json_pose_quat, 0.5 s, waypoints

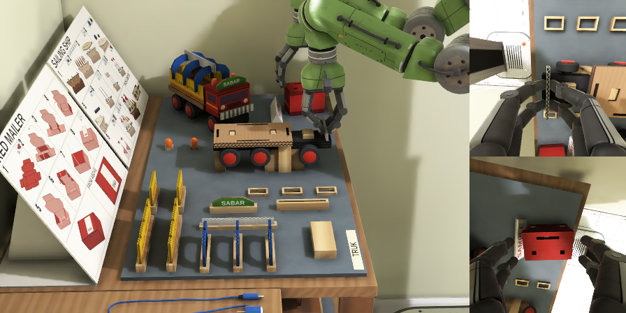R 432 -307 98, 0 0 -100, -98 -20 0, 106, tips 18 -61 146, 18 61 146, -18 61 146, -18 -60 146. L 410 -3 108, -6 0 -100, 100 0 -6, 0, tips 18 7 146, 18 -8 146, -18 -8 146, -18 8 146. Base. Camera 577 1554 833, 2 -89 -46, -100 -1 -3
{"right": {"position": [0.432, -0.307, 0.098], "rotation": [0.001, -0.774, 0.634, 0.001], "gripper": 0.106, "thumb": [0.018, -0.061, 0.146], "index": [0.018, 0.061, 0.146], "middle": [-0.018, 0.061, 0.146], "ring": [-0.018, -0.060, 0.146]}, "left": {"position": [0.410, -0.003, 0.108], "rotation": [0.019, -0.708, -0.705, 0.019], "gripper": 0.000, "thumb": [0.018, 0.007, 0.146], "index": [0.018, -0.008, 0.146], "middle": [-0.018, -0.008, 0.146], "ring": [-0.018, 0.008, 0.146]}, "base": [0.000, 0.000, 0.000]}

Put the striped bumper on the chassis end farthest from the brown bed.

{"left": {"position": [0.408, -0.003, 0.101], "rotation": [-0.013, -0.708, -0.706, -0.012], "thumb": [0.018, -0.007, 0.139], "index": [0.018, 0.014, 0.133], "middle": [-0.018, 0.013, 0.135], "ring": [-0.018, -0.013, 0.135]}}
